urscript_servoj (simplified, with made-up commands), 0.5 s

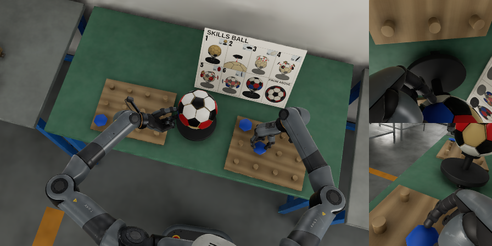R joints 58 49 -61 66 118 -81 -55, 561 -194 828, -41 0 -91, 12 99 -6, 20, tips 16 21 123, 26 72 125, 6 45 64, -14 43 56. L joints 47 75 -57 99 139 -42 127, 613 172 937, 47 -88 9, 20 20 96, 24, tips 17 -19 123, 26 -75 125, 6 -44 75, -13 -41 67. Torso joints 631. Base. Camera 103 66 2334, 32 5 -95, 14 -99 0
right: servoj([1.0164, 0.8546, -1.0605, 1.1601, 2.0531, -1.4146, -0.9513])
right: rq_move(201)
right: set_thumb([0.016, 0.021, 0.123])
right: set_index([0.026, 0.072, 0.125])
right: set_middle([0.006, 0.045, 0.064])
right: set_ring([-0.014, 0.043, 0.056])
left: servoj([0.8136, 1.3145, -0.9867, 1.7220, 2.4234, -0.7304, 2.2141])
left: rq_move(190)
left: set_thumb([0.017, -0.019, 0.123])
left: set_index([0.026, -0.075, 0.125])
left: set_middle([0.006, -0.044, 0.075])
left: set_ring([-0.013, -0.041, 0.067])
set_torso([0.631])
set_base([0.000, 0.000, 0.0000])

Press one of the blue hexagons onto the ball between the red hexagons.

right: servoj([1.0158, 0.8536, -1.0601, 1.1567, 2.0536, -1.4157, -0.9541])
right: rq_move(242)
right: set_thumb([0.017, 0.028, 0.122])
right: set_index([0.026, 0.065, 0.124])
right: set_middle([0.006, 0.045, 0.063])
right: set_ring([-0.013, 0.042, 0.057])
left: servoj([0.8141, 1.3177, -0.9875, 1.7248, 2.4190, -0.7365, 2.2157])
left: rq_move(192)
left: set_thumb([0.015, -0.019, 0.124])
left: set_index([0.026, -0.074, 0.125])
left: set_ring([-0.013, -0.040, 0.066])
set_base([0.000, 0.000, -0.0012])
